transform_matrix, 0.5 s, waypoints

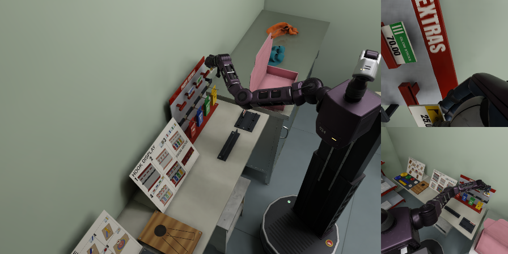R 179 -777 363, -47 -35 -81, 50 -86 8, 0, tips 13 33 104, 20 45 105, 5 44 106, -9 35 47, -18 35 43. Base. Camera 1028 447 1527, -32 -58 -75, -84 54 -6
matrix: 0.729 0.495 -0.472 0.179 0.363 -0.865 -0.347 -0.777 -0.580 0.082 -0.810 0.363; gripper: 0.000; thumb: 0.013 0.033 0.104; index: 0.020 0.045 0.105; middle: 0.005 0.044 0.106; ring: -0.009 0.035 0.047; little: -0.018 0.035 0.043
base: 0.000 0.000 0.000

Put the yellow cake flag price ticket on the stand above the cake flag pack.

matrix: 0.730 0.499 -0.467 0.200 0.362 -0.862 -0.356 -0.814 -0.580 0.090 -0.810 0.344; thumb: 0.013 0.043 0.101; index: 0.019 0.040 0.104; middle: 0.004 0.039 0.103; ring: -0.009 0.036 0.047
